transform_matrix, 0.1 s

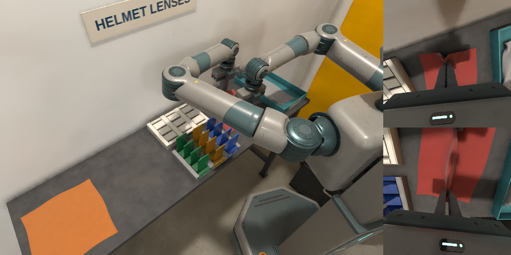R 416 211 40, 0 0 -100, 27 -96 0, 9. L 584 260 40, 0 -1 -100, 26 -96 1, 2. Base. Camera -247 659 829, 63 -18 -76, -26 -97 1
right matrix: 0.962 0.274 0.002 0.416 0.274 -0.962 0.005 0.211 0.004 -0.004 -1.000 0.040; gripper: 0.009
left matrix: 0.964 0.264 -0.001 0.584 0.264 -0.964 -0.008 0.260 -0.003 0.008 -1.000 0.040; gripper: 0.002
base: 0.000 0.000 0.000

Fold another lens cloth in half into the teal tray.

right matrix: 0.962 0.273 0.001 0.417 0.273 -0.962 0.004 0.212 0.003 -0.004 -1.000 0.060; gripper: 0.004
left matrix: 0.964 0.265 -0.002 0.583 0.265 -0.964 -0.008 0.259 -0.004 0.007 -1.000 0.061; gripper: 0.001
